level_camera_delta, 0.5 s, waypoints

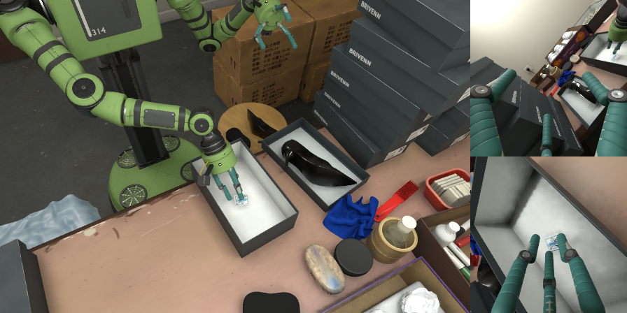R 6 758 445, 38 82 -43, -92 29 -26, 32. L 135 492 784, 25 10 -96, -91 36 -20, 102. Camera 1594, 0 80 60, 100 0 0

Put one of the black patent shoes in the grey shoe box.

R467392493499497499513 L522542452548517415497
